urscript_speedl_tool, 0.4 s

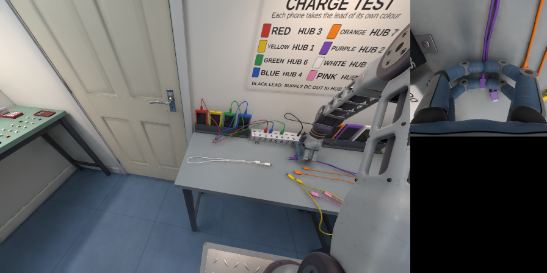R 508 568 461, -2 100 -5, -26 -5 -96, 0, tips 18 1 128, 18 15 128, -18 19 129, -18 -5 130. Base. Head 9 42. Camera 1415, 0 67 74, 100 0 0

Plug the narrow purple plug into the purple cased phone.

speedl(in_tool([0.028, -0.017, -0.083, 0.28, 0.18, -0.22]), a=5)
rq_move(255)
set_thumb([0.000, 0.003, -0.001])
set_index([0.000, -0.005, 0.000])
set_middle([0.000, -0.005, -0.002])
set_ring([0.000, 0.005, -0.005])
set_base([0.000, 0.000, 0.000])
set_head([0.00, 0.00])
